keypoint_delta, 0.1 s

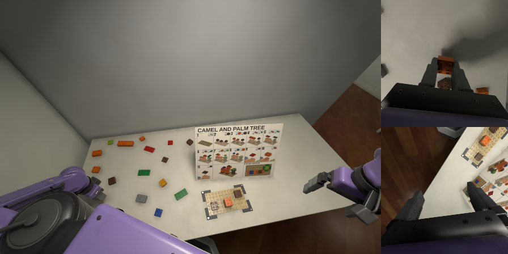R 394 451 115, 0 100 0, -81 0 59, 94. L -428 731 202, -1 100 0, -93 -1 38, 31. Base. Camera 1537, 0 76 65, 100 0 0

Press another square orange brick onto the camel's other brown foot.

R500500500 L568493508514501502491500499 B500500500
